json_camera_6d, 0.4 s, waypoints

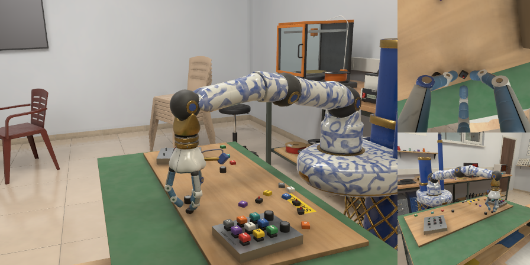R -25 177 973, 3 97 25, -53 23 -82, 28, tips 0 -22 146, 19 11 146, -19 11 147. Base. Camera 462, -4 -97 -25
{"arm": {"position": [-0.025, 0.177, 0.973], "rotation": [0.847, 0.112, -0.520, -0.531, 0.228, -0.816], "gripper": 0.028, "thumb": [0.000, -0.022, 0.146], "index": [0.019, 0.011, 0.146], "middle": [-0.019, 0.011, 0.147]}, "base": [0.000, 0.000, 0.000]}

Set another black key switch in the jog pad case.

{"arm": {"position": [-0.025, 0.193, 0.977], "rotation": [0.847, 0.112, -0.520, -0.531, 0.227, -0.816], "gripper": 0.028, "thumb": [0.000, -0.022, 0.147], "index": [0.019, 0.011, 0.146], "middle": [-0.020, 0.011, 0.147]}, "base": [0.000, 0.000, 0.000]}
